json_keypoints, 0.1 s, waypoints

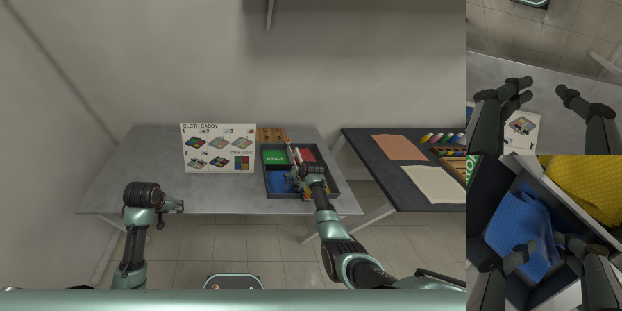R 578 -312 852, 29 4 -96, -69 -69 -24, 20, tips 0 -19 145, 12 18 147, -12 18 147. L 382 249 972, 21 0 -98, -17 98 -4, 32, tips 0 25 145, 12 -24 146, -12 -24 147. Base. Head 0 49. Camera 131 0 1595, 66 0 -75, 0 -100 0
{"right": {"points": [542.8, -317.7, 967.0, 591.2, -298.8, 857.0, 564.0, -325.9, 847.5], "thumb": [0.0, -18.8, 145.3], "index": [11.5, 17.8, 146.7], "middle": [-11.5, 17.9, 146.5]}, "left": {"points": [357.7, 249.2, 1089.2, 378.0, 274.8, 970.8, 387.0, 223.7, 972.7], "thumb": [0.0, 25.2, 145.4], "index": [11.5, -23.8, 146.2], "middle": [-11.5, -24.0, 146.7]}, "base": [0.0, 0.0, 0.000], "head": [0.000, 0.849]}

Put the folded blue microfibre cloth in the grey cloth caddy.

{"right": {"points": [538.9, -319.4, 977.0, 588.1, -300.6, 867.5, 561.2, -327.5, 857.8], "thumb": [0.0, -19.0, 145.3], "index": [11.5, 17.8, 146.6], "middle": [-11.5, 17.8, 146.4]}, "left": {"points": [357.6, 248.8, 1089.5, 377.7, 274.7, 971.0, 387.3, 222.9, 973.1], "thumb": [0.0, 25.4, 145.3], "index": [11.5, -23.9, 146.1], "middle": [-11.5, -24.1, 146.7]}, "base": [0.1, 0.0, 0.000], "head": [-0.011, 0.855]}
